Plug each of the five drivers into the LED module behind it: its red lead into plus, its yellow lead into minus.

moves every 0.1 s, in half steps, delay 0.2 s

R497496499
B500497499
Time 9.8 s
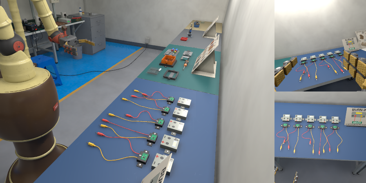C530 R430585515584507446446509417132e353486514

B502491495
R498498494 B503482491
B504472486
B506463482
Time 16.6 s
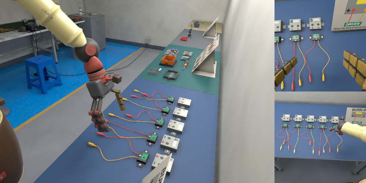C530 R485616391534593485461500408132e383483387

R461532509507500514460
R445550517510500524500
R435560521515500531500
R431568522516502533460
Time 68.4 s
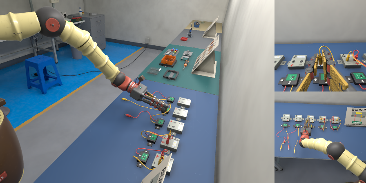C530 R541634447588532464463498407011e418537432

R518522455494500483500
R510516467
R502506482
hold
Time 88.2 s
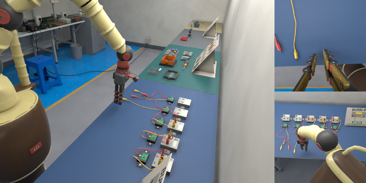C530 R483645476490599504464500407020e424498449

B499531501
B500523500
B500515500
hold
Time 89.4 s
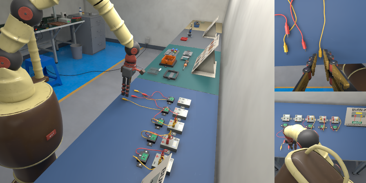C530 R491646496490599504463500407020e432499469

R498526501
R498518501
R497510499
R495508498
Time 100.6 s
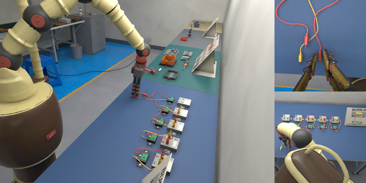C530 R505652506490599503474500403020e442510475

R497506499
R497502499
hold
hold
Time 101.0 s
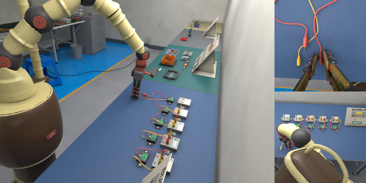C530 R505656507490599503474500403020e443512476

R497502499500500500480
hold
hold
hold
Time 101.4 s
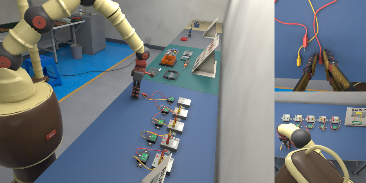C530 R505656507490600502474500403020e443513476

hold
R498500501
hold
hold
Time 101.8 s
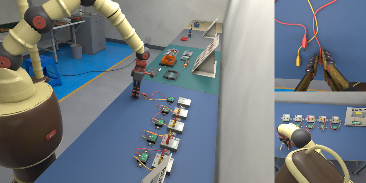C530 R505656506490599502474500403012e443513476

R500492500501500496500
R505480496499500490500
R512464492496500482500
R520450485493502473500
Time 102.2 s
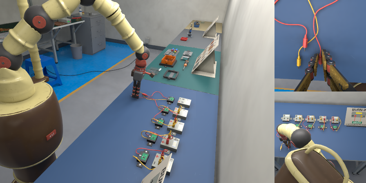C530 R506656507491600502474500403011e443512476

R532444476490502465500
R544444468485502458500
R553450464485504457500
R556458466485504457500
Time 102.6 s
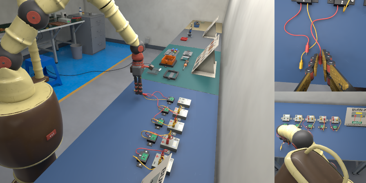C530 R512646503514599497473501404011e435503475

R554468466485502458500
R551474465487502458500
R549476466487504458500
R553478463485504457500
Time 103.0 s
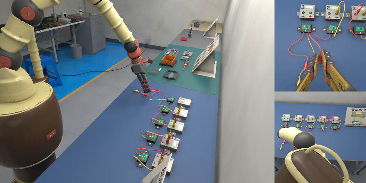C530 R524638495543589487471500404011e430499474

R560480460482504453500
R562486459483504451500
R564488459483504451500
R564492459483504451500
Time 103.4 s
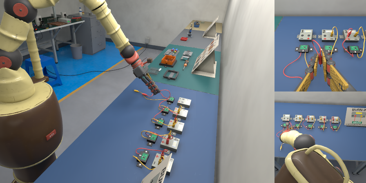C530 R535635488565573478469499405011e429504474

R564496459482504449500
R562506459480502450500
R563512461481502452500
R554518466484502459500
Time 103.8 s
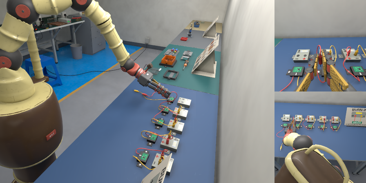C530 R551634479586539468465499406011e436518476

R543524472488502466500
R531524479493502479500
R523522486497500491500
R514510491
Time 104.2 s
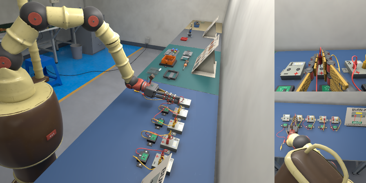C530 R563640472592512463463499407011e446540477

hold
hold
hold
R496500499
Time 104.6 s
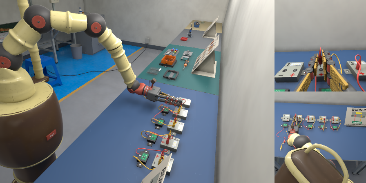C530 R566642471593509463463499407011e450546476

R495504498498500501500
R497506497
R497506499
R497504499
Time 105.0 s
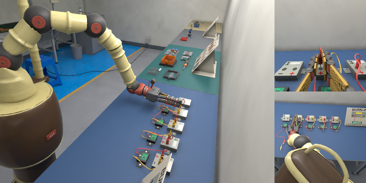C530 R565643471593509463463498407011e450547476

R497502499
R497502499
R497504499
R496504499
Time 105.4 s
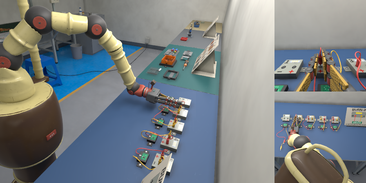C530 R565645471593509463463498407011e450548477

hold
hold
R495504498
R497508497501500502500
R495512498501500504500
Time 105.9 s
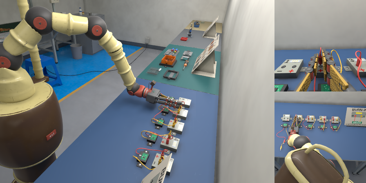C530 R565645471593509463463498407011e450549477

R495514498502500506500
R493516498
R490518497502500506500
R490522497
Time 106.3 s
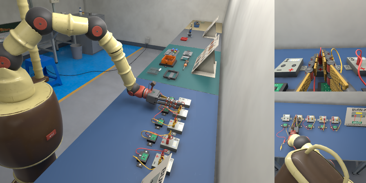C530 R565647471593510463463498407011e451550477

R490526497503500508500
hold
hold
R495508498499500503500
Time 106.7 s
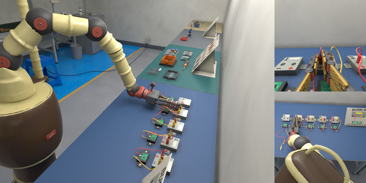C530 R565648471593510463463498407011e451551477

R497498499498500501510
R497496499500500500509
hold
hold
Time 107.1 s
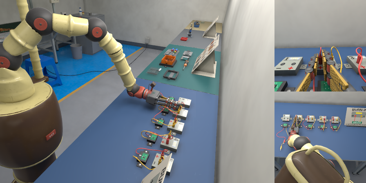C530 R565648471592509463463498407011e451552477

hold
hold
R496492499501500502500
R488486502504500505500
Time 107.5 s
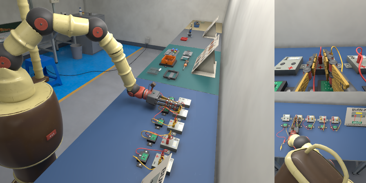C530 R565648471592510463463498407019e451551477

R477476506508500510500
R466468512510502518500
R458460515513502525500
R452452519512502530500
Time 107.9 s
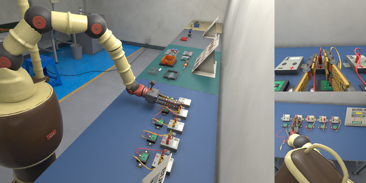C530 R564647471592513464463499407020e449546477

R448448520514504533500
R446450521514504535500
R445452525514502535500
R446462534514502535500
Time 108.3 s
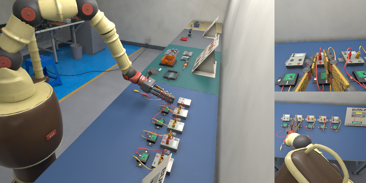C530 R553638475586537465462500407020e440525476

R449470541514504535500
R451480549515504537500
R453486554517502536500
R457492558516502535500
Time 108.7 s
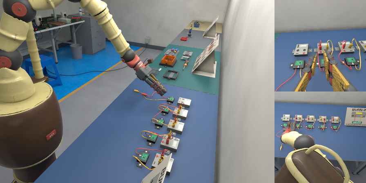C530 R542630482573560468460500408020e430508475

R457498559516502535500
R460504563516502535500
R460508563516502535500
R460510563516502535500
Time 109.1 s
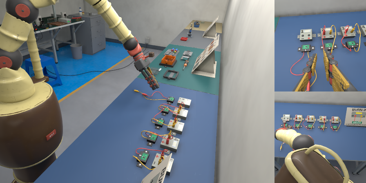C530 R532629494554580475459500409020e427500476

R460514561516502535500
R457520559518502534500
R457526558519502536500
R457534553519500536500
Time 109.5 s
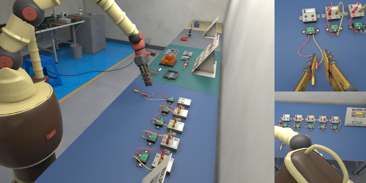C530 R524632507532593484457499410020e430501479

R456540549518500534500
R458544538517502530500
R463540528516502526500
R472534516512502521500
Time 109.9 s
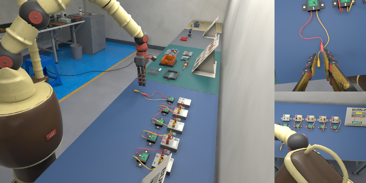C530 R516638518510599494457499410020e435507482

R482524508509500514500
R489512504505500507500
hold
hold
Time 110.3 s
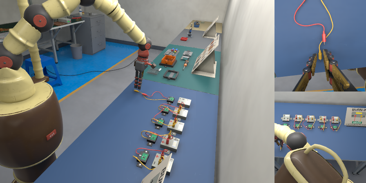C530 R510647523493600503455499411020e440514483

hold
R499514498503500501500
R499530498
R497534499
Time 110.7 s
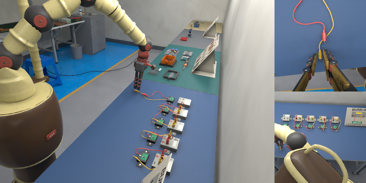C530 R509648523491600504455500411020e441514483

R498522501
R496512499
R497506499
R497502499
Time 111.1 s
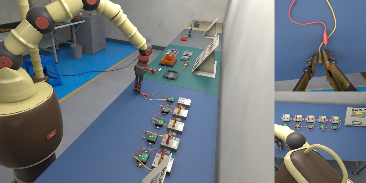C530 R509654523490599505455500411020e443518484

hold
hold
R497502499500500500480
hold
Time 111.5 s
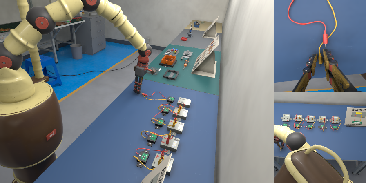C530 R509656523490599505455500411020e444519484

hold
hold
hold
hold
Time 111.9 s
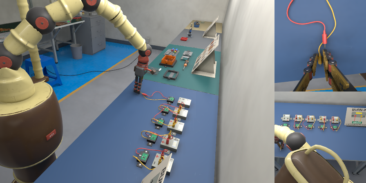C530 R509656523490599504455499411013e444519484

hold
hold
R496498499
R489490498
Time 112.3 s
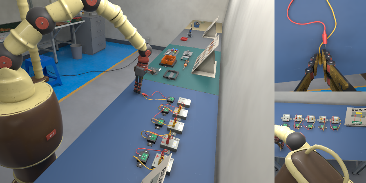C530 R509656523490599504455499411011e444519484

R480486490
R471486476
R467490461
R471490453
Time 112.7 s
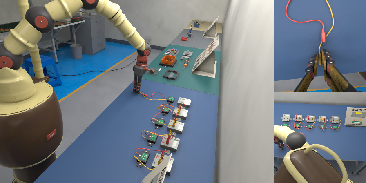C530 R507655522490599505455500411011e442517483

R475492454
R480494460
R486494473
hold
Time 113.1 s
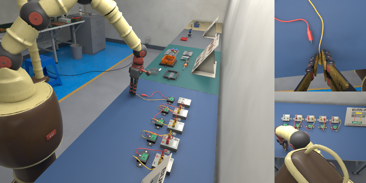C530 R502654513491599505455501411011e440511478

R497496497
hold
hold
R503482497498500494500
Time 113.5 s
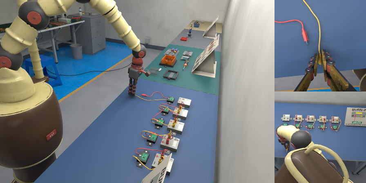C530 R500653510490599505455500411011e439510477

R511466496493498487500
R523452494490498478500
R535448492486498471500
R554448490481498464500
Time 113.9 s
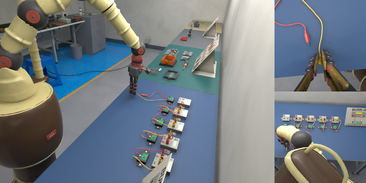C530 R502650510495600503456500410011e437507477

R568452489477498457500
R578458488478498455500
R581466489478496455500
R581472491477496453500
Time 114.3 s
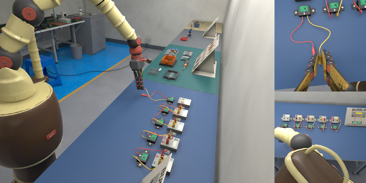C530 R513640508520598490457500410011e430502478

R581476491477498453500
R580480491479498452500
R581484491479496452500
R581490491478496450500
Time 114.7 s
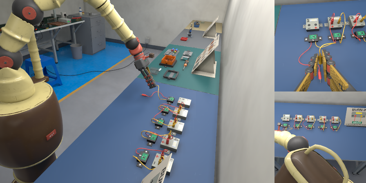C530 R533634505553581475459499409011e430505483

R581494491478496450500
R581500491479496452500
R581504491479496452500
R580512487481496452500e557620524
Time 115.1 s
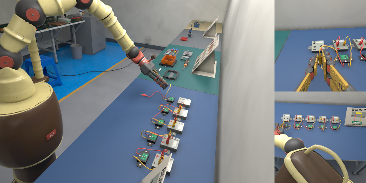C530 R552633504577554466461498408011e435518488

R576518486481496452500e560626519
R566524488484496459500
R551528489488496470500
R536524487494498483500
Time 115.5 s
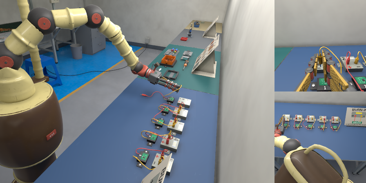C530 R567636502589525463462498408011e445539492

R523520488
R510510492499498498500
hold
hold
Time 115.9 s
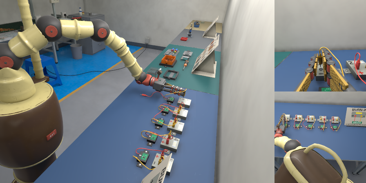C530 R577642500592510463463499407011e451555492

hold
R499500498
R497502499499502498500
R497504497
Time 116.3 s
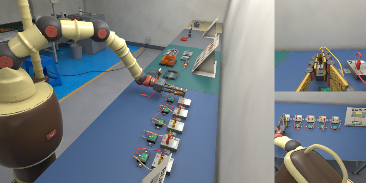C530 R577642500593510463463498407011e452556492

R496506499
R497502499
R497500499
R497502499
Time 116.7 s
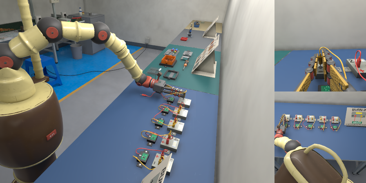C530 R577644500592509463463498407011e452558492

R497504499
R497504499501500502500
hold
hold
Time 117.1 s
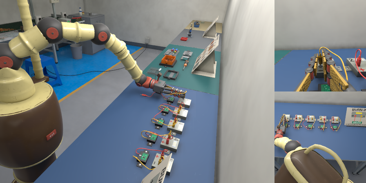C530 R577645500592509463462498407011e452560492

R497504497
R497508497
R495512498501500502500
R495514498501500504500
